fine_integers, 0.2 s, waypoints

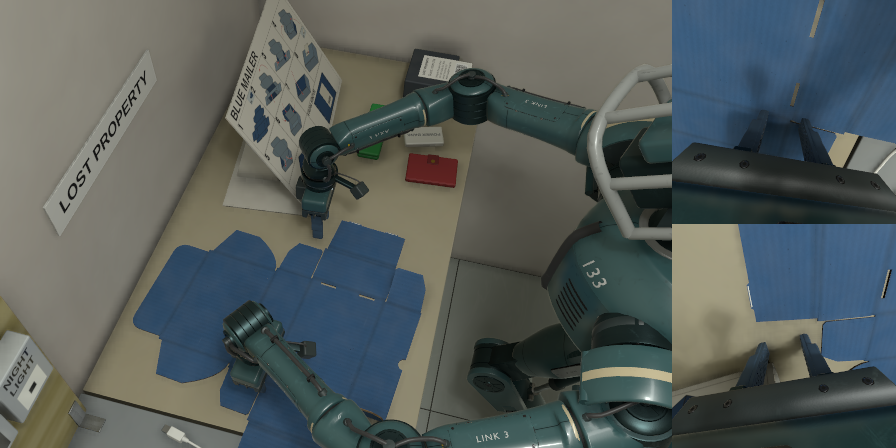R 575 -175 15, -2 8 -100, -5 100 8, 44. L 581 168 18, -1 -10 -99, 9 99 -10, 44. Base. Camera 332 637 1150, 15 -58 -80, -97 -25 0
57512,-17514,1472,766,-31207,-1228,4445,58138,16783,1786,-1457,-31252,1570,4369,0,0,0

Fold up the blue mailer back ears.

57601,-17488,1227,748,-31242,-1227,4445,58118,16797,1339,-1428,-31267,1563,4374,-1,-2,1
